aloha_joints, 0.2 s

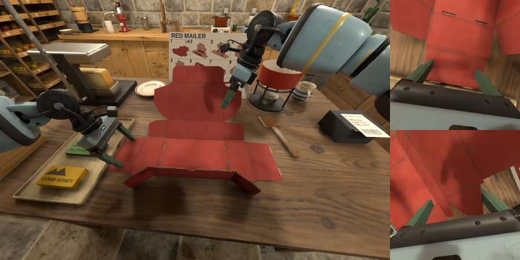R joints 137 24 -95 65 -69 83 -27, 647 -122 129, 5 28 -96, 93 -36 -6, 110. L joints 117 62 -85 109 -74 73 -50, 486 241 18, -3 -43 -90, -100 6 0, 99. Torso joints 309. Base. Head 0 46. Camera 223 -1 390, 69 0 -72, 0 -100 0
[2.041, 1.091, -1.483, 1.905, -1.290, 1.280, -0.869, 0.90, 2.388, 0.412, -1.663, 1.133, -1.197, 1.441, -0.476, 1.00, 0.309, 0.000, 0.000, 0.000, 0.002, 0.805]

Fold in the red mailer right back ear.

[2.024, 1.086, -1.498, 1.904, -1.312, 1.261, -0.856, 0.91, 2.455, 0.478, -1.645, 1.290, -1.149, 1.478, -0.403, 1.00, 0.307, 0.000, 0.000, 0.000, 0.004, 0.807]
